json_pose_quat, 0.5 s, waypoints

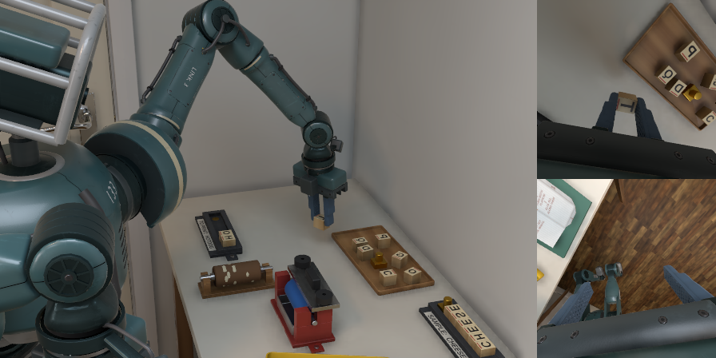R 396 -332 331, 0 0 -100, 0 -100 0, 110. L 230 619 80, 5 10 -99, 95 -31 1, 27. Base. Camera 744 -711 830, -39 82 -42, 90 43 0
{"right": {"position": [0.396, -0.332, 0.331], "rotation": [0.000, -1.000, 0.000, 0.000], "gripper": 0.110}, "left": {"position": [0.230, 0.619, 0.080], "rotation": [0.029, -0.809, -0.585, -0.050], "gripper": 0.027}, "base": [0.000, 0.000, 0.000]}

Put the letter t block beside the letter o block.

{"left": {"position": [0.107, 0.588, 0.079], "rotation": [0.038, -0.582, -0.811, -0.037], "gripper": 0.022}}
